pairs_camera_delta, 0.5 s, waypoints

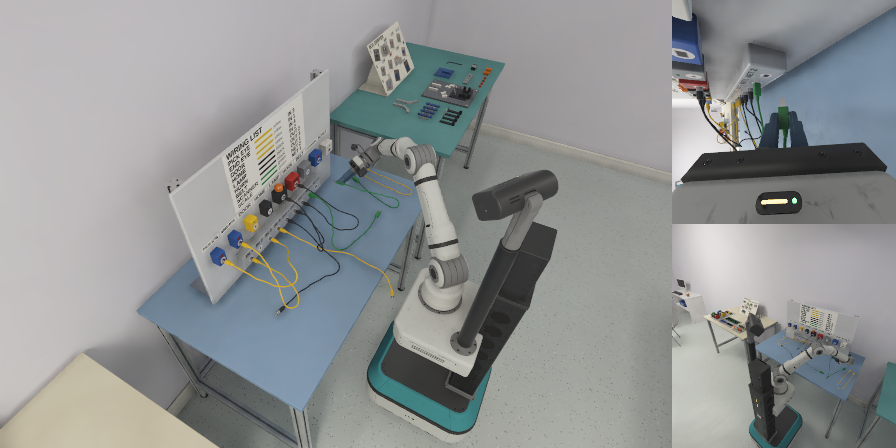R 26 -189 1785, -74 67 4, 25 21 95, 14. Base. Camera 1254, 0 -69 -72

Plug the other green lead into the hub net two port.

position x=-56 y=+28 z=-26 rotation rx=-29.3 ry=-9.8 rz=+12.4 grip=-14 | base forward=+0 left=+0 turn_left=+0.0
